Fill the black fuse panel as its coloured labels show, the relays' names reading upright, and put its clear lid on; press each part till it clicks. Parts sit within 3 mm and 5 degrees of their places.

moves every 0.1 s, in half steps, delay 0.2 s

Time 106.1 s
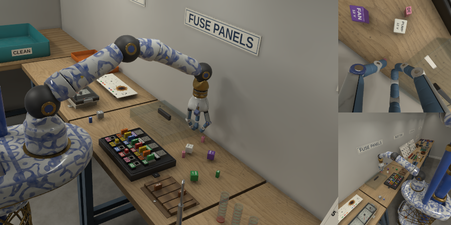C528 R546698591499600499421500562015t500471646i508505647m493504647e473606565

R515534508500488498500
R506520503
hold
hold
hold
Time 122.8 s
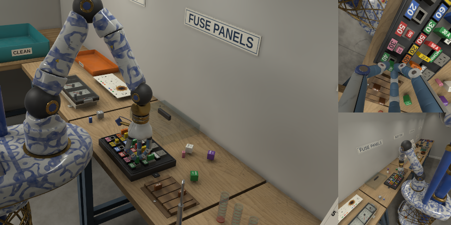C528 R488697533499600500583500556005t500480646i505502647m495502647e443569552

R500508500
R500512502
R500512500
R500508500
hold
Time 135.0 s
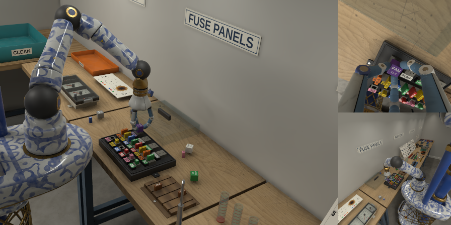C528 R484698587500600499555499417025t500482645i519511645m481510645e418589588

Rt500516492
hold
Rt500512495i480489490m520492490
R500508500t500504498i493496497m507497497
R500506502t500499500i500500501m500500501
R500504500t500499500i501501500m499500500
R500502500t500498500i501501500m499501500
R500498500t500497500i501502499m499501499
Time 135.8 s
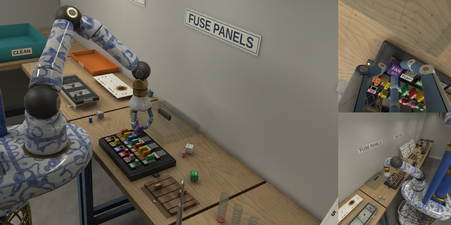C528 R484698587500600499555499417027t500481645i520512646m480511645e418589588

R500496500t500492501i505503500m496504500
R500488500t500491501i507504500m494505500
R500478500t500493501i505502501m495504501
R500472500t500496501i502501501
R500474498502500500500m499500501e491490493
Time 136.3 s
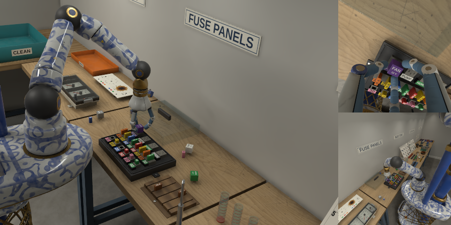C528 R484697587500600499555499417040t500473646i525515646m476514646e417589588

R500484498
hold
hold
hold
Rt500521500i487493502m513493502
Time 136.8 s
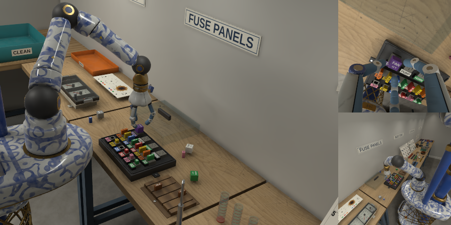C528 R484692587499600500555500417046t500470647i527516647m473515647e416586586

hold
Ri486492500m514492500
Ri489493498m511494498
Rt500501500
hold
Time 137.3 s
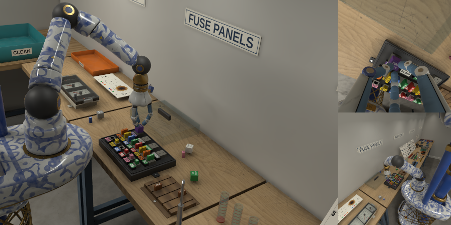C528 R484692587499600500555500417010t500490647i512507648m488507648e416586586

hold
hold
hold
R500510500
R500520500
R500526500
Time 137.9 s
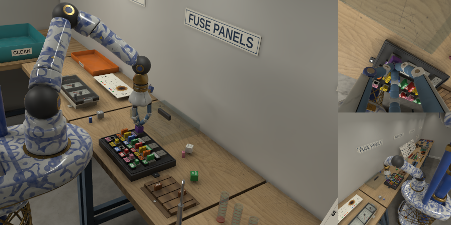C528 R484693587499600500555500417004t500490647i509505647m491505647e416586586

R500530498i500501499
R500530498498498500500
Ri501502500
R502522498498500500500i501503501m499502501
Rt500499502i502503502m499502502
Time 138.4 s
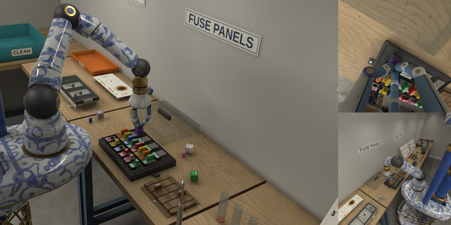C528 R484695587499600500556501417003t500491646i508505646m492505646e417587587

R502518498i501502502
R502506498t500499501i500500501m500500501
R500494500t500499500i501500500m499500500
R489484505t500498499i502501499
R472478514500502500500t500495499i504502499m496502499
R446480529500506500500t500489500i509505500m491505500e444488495
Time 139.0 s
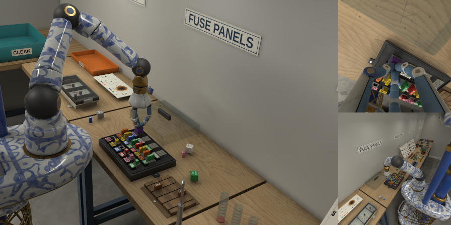C528 R483694587499600500556500417004t500490646i509505646m491505646e415586586

R426486541500508500500t500488501i511506501m489506501e426492494
R415492545500508500500m491505501
R413496547500508500500t500496500
R413498549500508500500
R409500548500510502500t500499500
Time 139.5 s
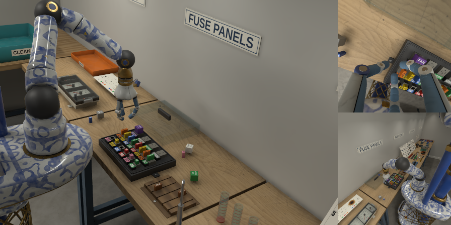C528 R464690597500600500550500413030t500477647i520512646m480511647e397584583

R411504549500510502500e431510487
R413508547500508502500e435516489
R413518547500508502500e441518490
R419526546502508500500e450522495
R430542539502506500500e459528505
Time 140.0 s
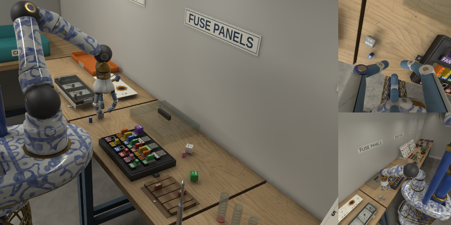C528 R443691609500600499543499410032t500476647i520512647m479512647e382586579

R446552529502504502500e472532512
R470548516e490528515
R489538507500502500500e500520514
R498520502e503510508
Re501502504
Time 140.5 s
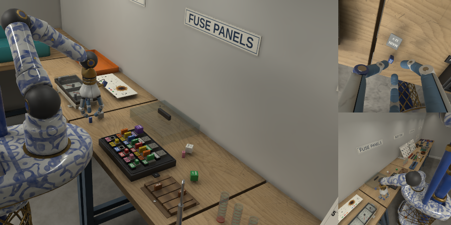C528 R428704617500600499539499408032t500476647i520512647m479512647e372594582

R500500498
hold
Rt500496500i491495500m509495500
Ri487493500m513493500
Ri488493500m512493500
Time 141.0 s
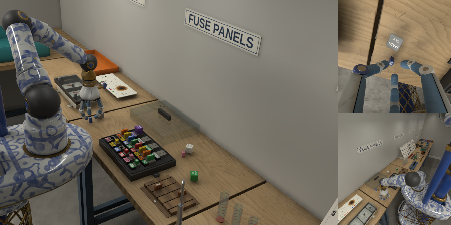C528 R428705617500600500539500408032t500476647i520512647m479512647e372594582

hold
Rt500499500m504498499
hold
hold
hold
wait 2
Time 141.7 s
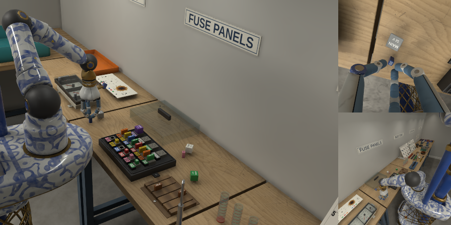C528 R428705617500600500539500408015t500472647i507504647m492504647e372594582

R502510500
R502520498
R502520498
R502514498
R502508500
hold
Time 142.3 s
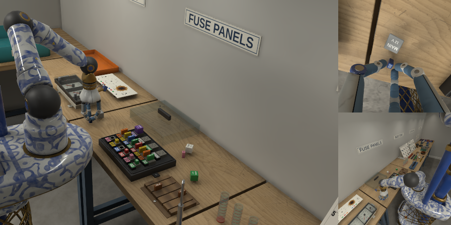C528 R429708617500600500539499408015t500472647i507504647m492504647e373596584

R500500500
hold
Rt500503500i497498500m503499500
R500500502502502502500t500505500i496498500m504498500
R499500504t500505500
R499500504500502500500t500505500
Rt500505500
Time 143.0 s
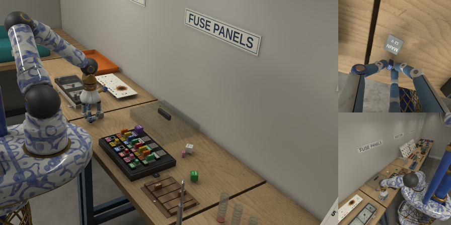C528 R429709617499600500538501408011t500475647i507503648m493503648e374596584

Rt500504498i492496495m508496495
Rt500511495i482490488m518490488
Rt500519490i473485479m526485479
Rt500520490i472485477m528485477
Rt500520490i472485477
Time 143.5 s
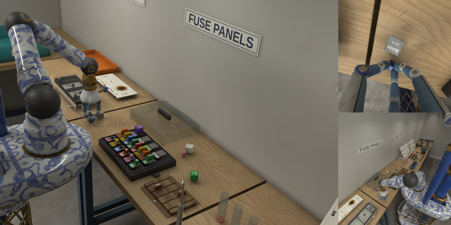C528 R429709617500600500538500407007t500478646i506502647m494502647e373597584

R500496498
R501478496500498500500
R505458493500492500500
R518446474500476500500e508462473
R534440456500460500500
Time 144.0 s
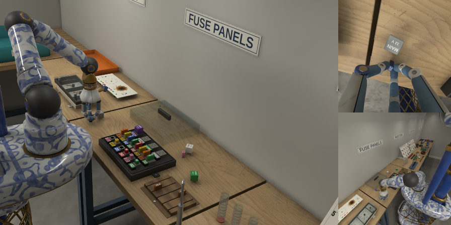C528 R429706617500600500539500408005t500479646i505502647m495502647e373593582

R542450441500450500500
R547466434498444500500
R549478432498442500500
R552486430498442498500
R552492428498442498500e553466479
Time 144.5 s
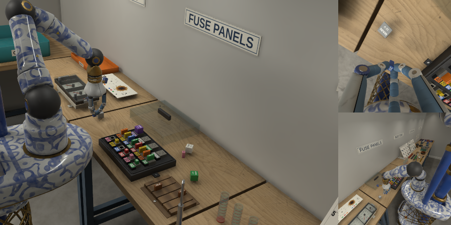C528 R437694605499600500569501428005t500479646i505502647m495502647e381582575

R552496430498442500500e557470479
R552498430500440500500e562470476
R550500430500440498500e564472474
R548500430498440498500e562476474
R550500430498440500500e562480472
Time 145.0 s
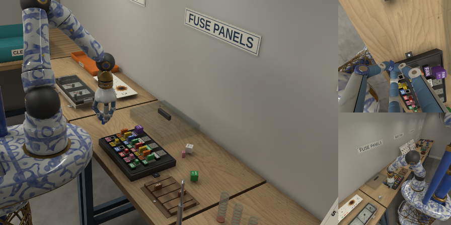C528 R451692586499600500597501475005t500479646i505502647m495502647e397571568

R550502430498442500500e560486472
R550502430500442500500e558488473
R547506434500444498500
R542512441498450498500
R530520460498464500500
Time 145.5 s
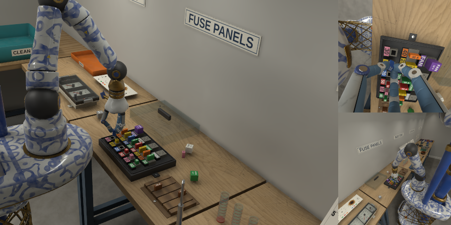C528 R465693566499600501594501535005t500479646i505502647m495502647e418566559

R517524476498478500500
R507516491
R500504498500498500500
hold
hold
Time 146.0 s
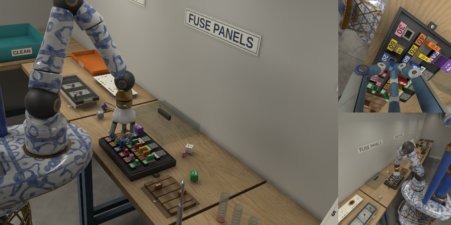C528 R471697558499600500583501556005t500479646i505502647m495502647e425567559

R502506500
R502510500500504498500
R502514500
R500514500
R500510500
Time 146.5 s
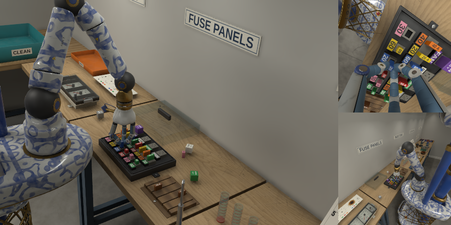C528 R471698558500600500584500554005t500479646i505502647m495502647e427568560

hold
hold
hold
R500508500t500526485i465481466m535481467
R500512500t500528483i464480463m536480463
Rt500528483i463480463m536480463
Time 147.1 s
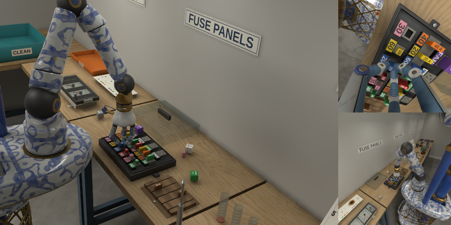C528 R471700558500600500584500554005t500480646i505502647m495502647e428569561

hold
hold
Rt500492500i495498496m504498497
Rt500485500i502502500m498502500
Rt500484499
Rt500490500
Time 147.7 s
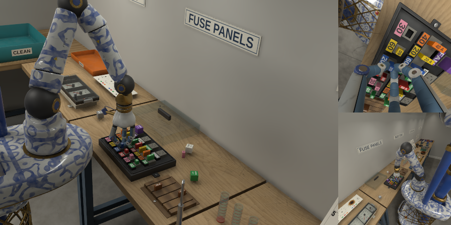C528 R471701558500600500584500554007t500477645i505501647m494501647e429569561

Rt500502502
R500500500t500506502
Rt500506502
hold
Rt500502500
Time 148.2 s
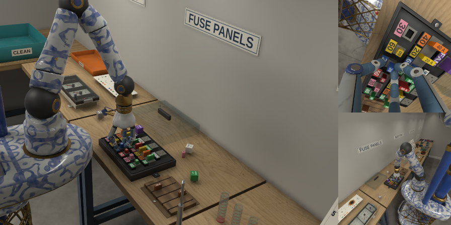C528 R471702558500600500584500554016t500469646i507504647m493504647e429569561

hold
hold
R502486500
R502474500
R498472500500498500500
R493478495
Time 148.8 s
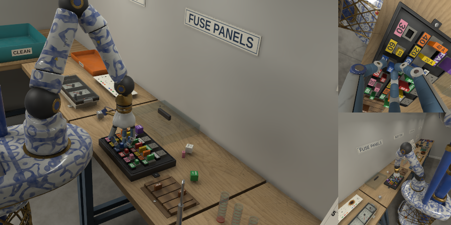C528 R471701558500600500584500554014t500472646i507504647m493504647e428569561

R485488490500498500500
R481498487
R487510490498498502500
R497518496
R502522500500500500500
